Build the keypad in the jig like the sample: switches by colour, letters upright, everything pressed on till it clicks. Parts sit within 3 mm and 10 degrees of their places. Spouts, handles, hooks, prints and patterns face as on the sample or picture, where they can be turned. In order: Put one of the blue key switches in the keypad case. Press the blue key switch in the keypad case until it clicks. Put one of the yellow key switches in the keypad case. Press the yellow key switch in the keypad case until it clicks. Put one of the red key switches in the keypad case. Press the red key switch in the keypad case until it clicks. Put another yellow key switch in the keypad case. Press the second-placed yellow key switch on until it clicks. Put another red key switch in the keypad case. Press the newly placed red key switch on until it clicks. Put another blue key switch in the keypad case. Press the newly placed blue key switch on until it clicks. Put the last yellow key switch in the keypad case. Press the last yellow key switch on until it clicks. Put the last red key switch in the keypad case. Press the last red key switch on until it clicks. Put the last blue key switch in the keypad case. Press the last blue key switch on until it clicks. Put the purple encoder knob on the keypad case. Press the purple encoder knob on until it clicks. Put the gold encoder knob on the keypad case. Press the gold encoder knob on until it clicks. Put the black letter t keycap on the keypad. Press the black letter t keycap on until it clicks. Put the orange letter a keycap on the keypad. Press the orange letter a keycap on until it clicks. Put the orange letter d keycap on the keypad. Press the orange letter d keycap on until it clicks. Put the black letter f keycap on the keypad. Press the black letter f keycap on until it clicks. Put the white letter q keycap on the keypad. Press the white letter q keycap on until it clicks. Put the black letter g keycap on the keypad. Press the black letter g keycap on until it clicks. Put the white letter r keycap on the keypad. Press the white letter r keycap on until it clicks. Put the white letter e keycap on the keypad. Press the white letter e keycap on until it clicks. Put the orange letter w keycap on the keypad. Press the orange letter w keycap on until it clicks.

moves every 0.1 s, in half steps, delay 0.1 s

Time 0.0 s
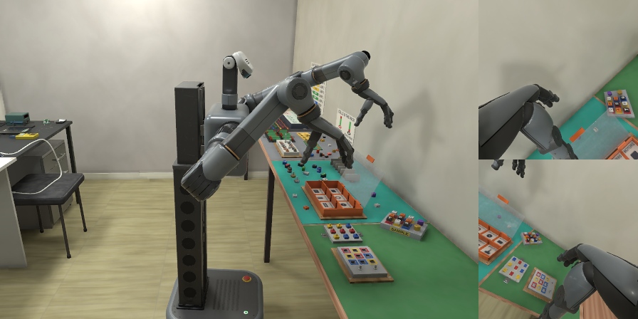C520 R560585485499600500600501496096t517487622i529606624m506607625r482607621e472599477 L624577571500600500400500503096t517513622i529394623m506393625r482393621e564552652

hold
R500496500 L500496500
R500484500e500486500 L500484500e500486500
R500470500e500470500 L499470501e501470501
R499458501e500458500 L499458501e500458500
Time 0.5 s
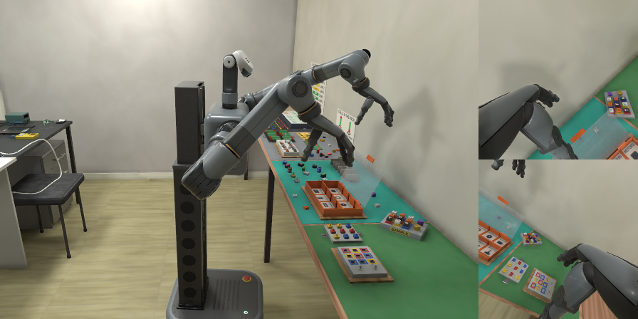C520 R560582485499600500600501496096t517487622i529606624m506607625r482607621e472598476 L624574571500600500400500503096t517513622i529394623m506393625r482393621e564551652

R499450501e503454500 L499450501e497454497
R500450500e504454499 L500448500e497454497
R500456500e500458500 L500456500e500458500
R500458500e500458500 L500458500e500458500
